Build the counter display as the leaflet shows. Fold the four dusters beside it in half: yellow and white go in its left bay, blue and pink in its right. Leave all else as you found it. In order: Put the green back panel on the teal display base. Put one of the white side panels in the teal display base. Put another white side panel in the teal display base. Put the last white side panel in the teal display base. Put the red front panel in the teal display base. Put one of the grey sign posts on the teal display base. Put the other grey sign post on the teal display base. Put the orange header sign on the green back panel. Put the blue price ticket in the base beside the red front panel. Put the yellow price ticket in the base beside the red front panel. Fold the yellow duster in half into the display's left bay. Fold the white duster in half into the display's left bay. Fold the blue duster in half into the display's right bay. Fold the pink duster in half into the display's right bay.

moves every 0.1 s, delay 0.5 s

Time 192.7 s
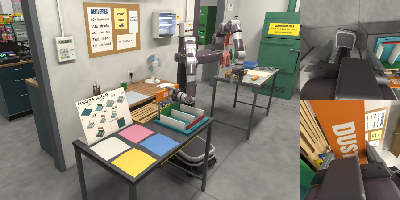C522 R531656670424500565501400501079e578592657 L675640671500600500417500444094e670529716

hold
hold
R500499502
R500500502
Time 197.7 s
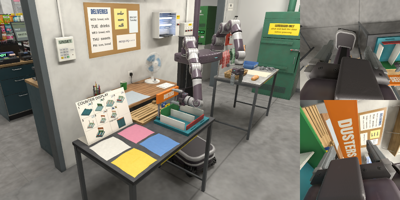C522 R544659659424499565500400499094e587605661 L675640671500600500417500444094e670529716

R495457504497500499500
R490466505494498497500
R488478505490496496500
R488487504487494495500
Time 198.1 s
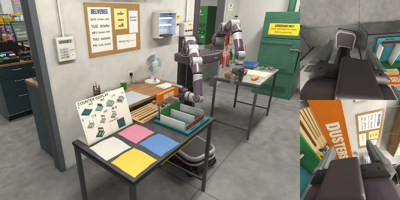C522 R543648659424500565500400500094e587592656 L675640671500600500417500444094e670529716

R487493504485493494500
R486494504484493493500
R485495504485493493500
R485495504485493493500
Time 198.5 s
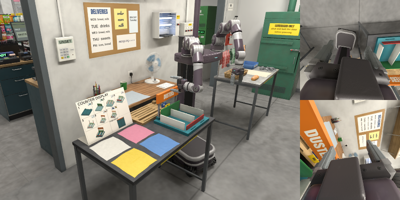C522 R540633660422506563497400506094e586569652 L675640671500600500417500444094e670529716

R485495504485493493500
R486495504485493493500
R486495504484493493500
R486494504484493493500
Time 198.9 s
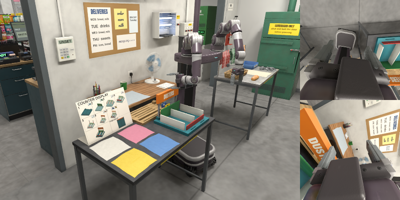C522 R534630661418526551487405527094e583552653 L675640671500600500417500444094e670529716

R486495504485493493500
R487496504485492493500
R487497505485492494500
R488498506485493493500
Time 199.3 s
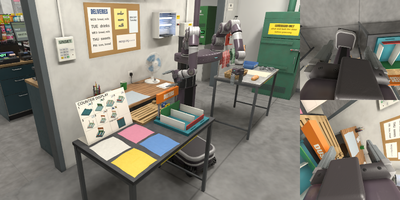C522 R528628662417543535474414545094e579538658 L675640671500600500417500444094e670529716

R488501507486494491500
R488503509487494488500
R488505511488494487500
R489506512488495487500
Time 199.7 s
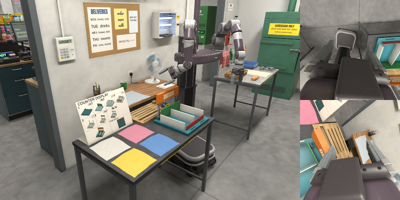C522 R521627664419557514460430559094e572527665 L675640671500600500417500444094e670529716

R490507512488495487500
R491508512488494487500
R492508512488494487500
R493508511487494487500
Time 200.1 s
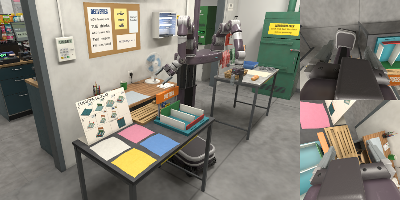C522 R516628667428569494446449567094e562520674 L675640671500600500417500444094e670529716

R494510511488495487500
R497514513491495487500
R501523517500497487500
R505533520508498487500
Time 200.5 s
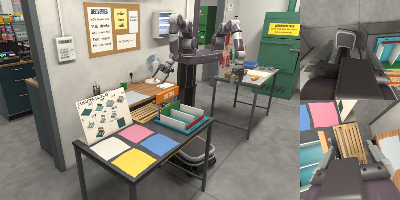C522 R511631672443579477433472569094e549517687 L675640671500600500417500444094e670529716

R509540521511499487500
R512542522512500487460
R514541523513500487460
R515539524513500488460
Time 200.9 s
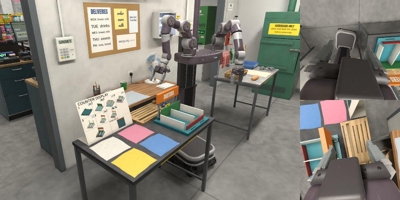C522 R509637677460584462426495567094e536519700 L675640671500600500417500444094e670529716

R518537525510500490460
R522536527508500493464
R524534528507500494500
R523532528507500495500
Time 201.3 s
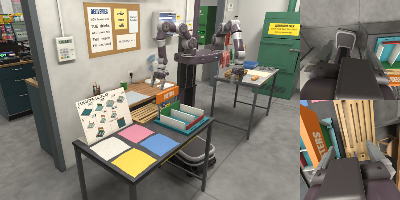C522 R512654686478595477425499566080e527529701 L675640671500600500417500444094e670529716

R522529526506500495500
R519525522505500496500e485530500 Le499500501
R514517517504500497500
R509510511
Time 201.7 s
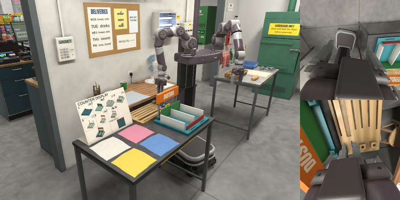C522 R520671697492599490425500566018e521543700 L675640671500600500417500444094e670529716

R504504505501500500500
hold
hold
hold
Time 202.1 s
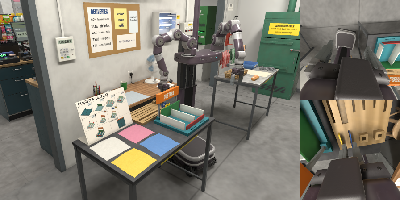C522 R529683706499600499425500566018e517557702 L675640671500600499417500444094e670529716

hold
hold
R500500500
R500500500
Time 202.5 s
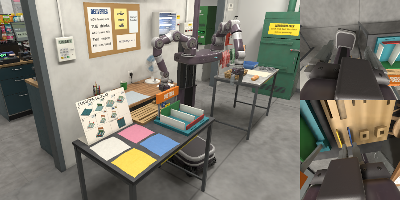C522 R530685708500600500425500566018e515561702 L675640671500600500417500444094e670530716

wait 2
R500502501
R500505501
R500510501
R500515501500499500500
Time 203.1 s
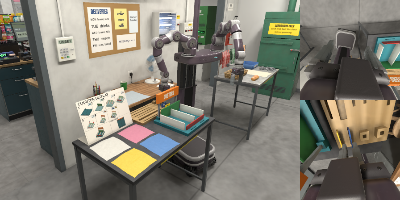C522 R530686708500600500425500566018e516561702 L675640671500600500417500444094e670530716

R500520501499499501500
R500522501
R500521501
R500518500
R501512500
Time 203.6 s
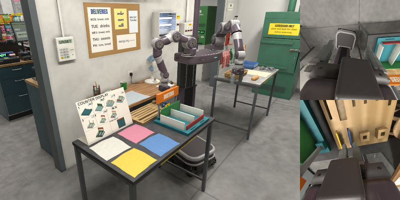C522 R530688708500600500425500566018e515563702 L675640671500600500417500444094e670530716

R502507500
hold
R501500501
hold
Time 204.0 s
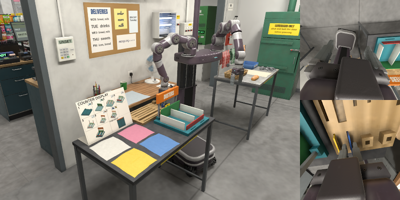C522 R530697708499600499424500565018e516573703 L675640671500600500417500444094e670530716

hold
R500499501500500500482
hold
hold
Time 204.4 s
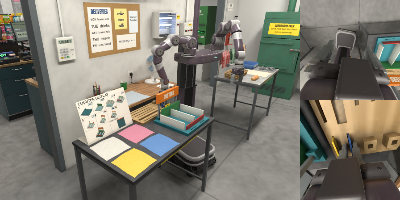C522 R530701707499600499424500565018e516577702 L675640671500600500417500444094e670530716

hold
hold
hold
hold
hold
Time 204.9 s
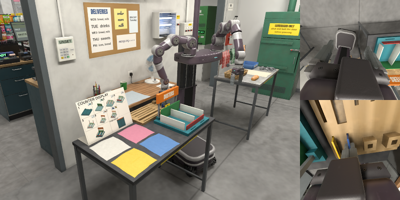C522 R530701708499600499424500565003e516576702 L675640671500600500417500444094e670530716

R501499501
hold
R501499501
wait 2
R501497501
R500494501
R500489501
R501483501
R500477499
R498471497
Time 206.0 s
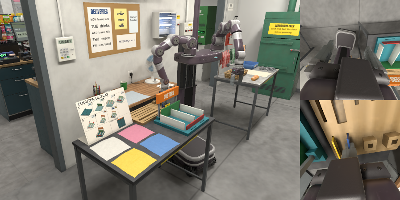C522 R530701708499600499424500565003e516577702 L675640671500600500417500444094e670530716

R496463494
R494457491
R494453490
R494453489501500499500
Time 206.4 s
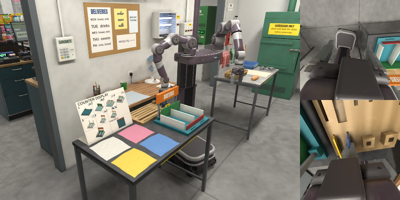C522 R530697708499600499424500565003e516572702 L675640671500600500417500444094e670530716

R494453488
R495453487500501499500
R498454484
R501455482
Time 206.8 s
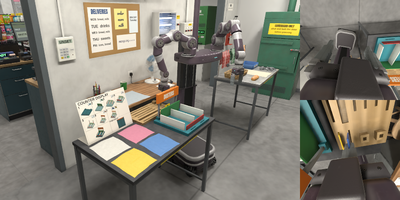C522 R528682705499600499424499565003e517557700 L675640671500600500417500444094e670530716

R503456480
R505458479
R513465475
R522474472
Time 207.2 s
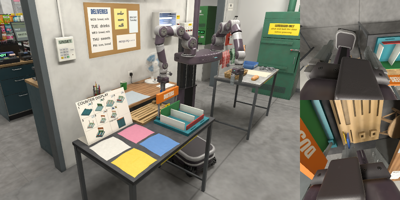C522 R526662699499600500424499565003e523535698 L675640671500600500417500444094e670530716

R530486469
R535494468
R538499468e532501477
R538500469
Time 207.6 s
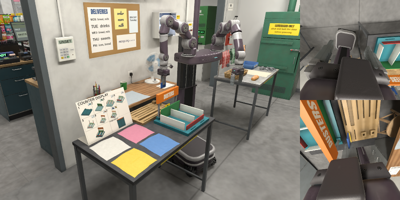C522 R527643691499600500425500566003e535517696 L675640671500600500417500444094e670530716

R538500469
R537501469
R537509472
R536518474
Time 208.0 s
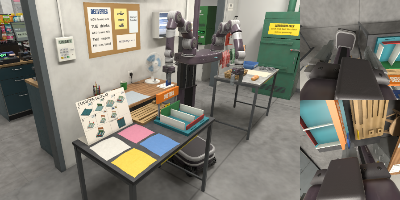C522 R539637678499600500425500566003e548511689 L675640671500600500417500444094e670530716

R535524477
R534528479
R533530480
R533530481
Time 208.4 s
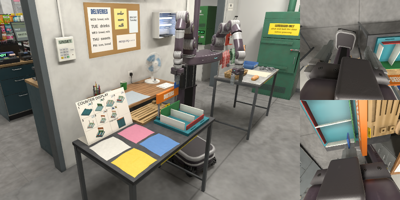C522 R554637664499600500425499566003e562512680 L675640671500600499417500444094e670530716

R533529481
R533529480499500501500
R533530480
R533530481
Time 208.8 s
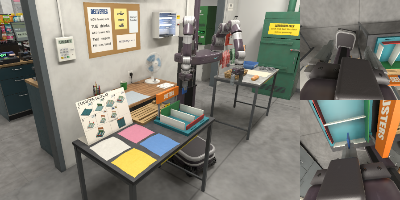C522 R569647653500600500425500566003e572522668 L675640671500600499417500444094e670530716

R533530481
R531531481
R526532484
R520532489
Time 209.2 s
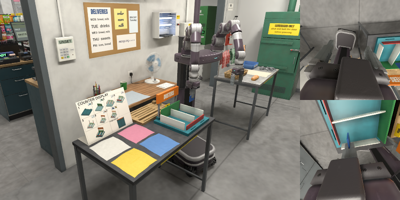C522 R583660644499600500425499566003e584535660 L675640671500600499417500444094e670530717

R511531495499499500500
R504529499
R501526501
R500522502
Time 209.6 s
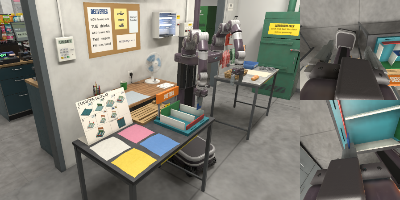C522 R596673635498600500425499566003e595549656 L675640671500600499417500444094e670530717

R500514502
R500508501
R500503501
hold
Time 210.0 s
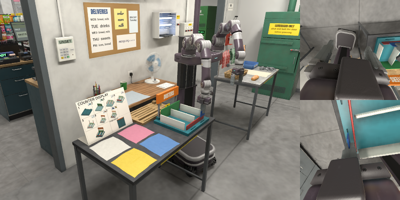C522 R602686632498600500424499565003e599563654 L675640671500600499417500444094e670530717

hold
hold
hold
R501500501
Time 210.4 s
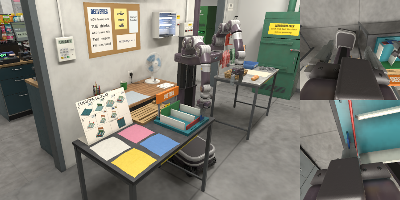C522 R602694632498600500424499565003e599570654 L675640671500600500417500444094e670530717

R502501501500500499500
R503502501
R503502501499501499500
hold
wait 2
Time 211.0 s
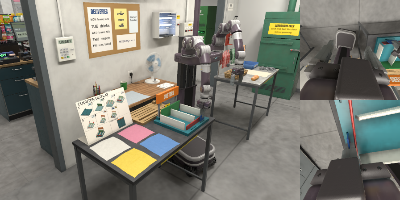C522 R602694632498600500424499565003e599571654 L675640671500600500417500444094e670530717

hold
R500500500500499500500
R500501500
R500502501
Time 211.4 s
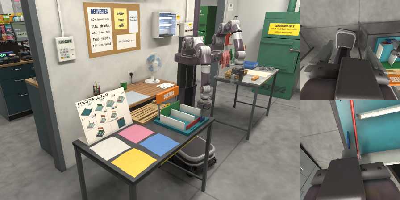C522 R603695632500600499425500566003e599572654 L675640671500600500417500444094e670530717

R500503501
R500503501
R500503501
hold
hold
